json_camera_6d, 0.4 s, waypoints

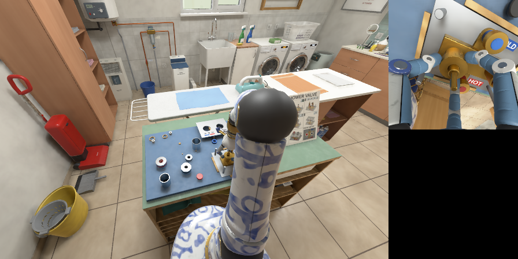R 175 133 743, 1 73 68, 99 -11 11, 40, tips 0 -28 146, 26 13 147, -21 16 146. Base. Camera 685, 0 -73 -68
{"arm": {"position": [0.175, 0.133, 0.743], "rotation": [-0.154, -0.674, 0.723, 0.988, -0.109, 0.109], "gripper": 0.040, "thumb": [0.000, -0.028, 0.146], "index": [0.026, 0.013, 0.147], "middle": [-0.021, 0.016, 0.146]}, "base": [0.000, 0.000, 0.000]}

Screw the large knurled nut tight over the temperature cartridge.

{"arm": {"position": [0.174, 0.129, 0.740], "rotation": [-0.154, -0.674, 0.723, 0.988, -0.110, 0.109], "gripper": 0.047, "thumb": [0.000, -0.033, 0.146], "index": [0.030, 0.014, 0.147], "middle": [-0.026, 0.018, 0.146]}, "base": [0.000, 0.000, 0.000]}
